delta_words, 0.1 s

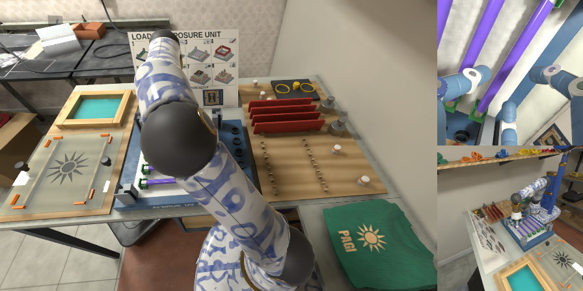R -138 475 466, -3 100 -1, -8 1 100, 46, tips 0 -32 146, 26 16 147, -27 14 146. Base. Head -5 53. Camera 580, 0 80 60, 100 0 0

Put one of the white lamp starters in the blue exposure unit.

R left 1 up 4 tipaway 1t500500501i500500500m500500500 B500500500 E499500
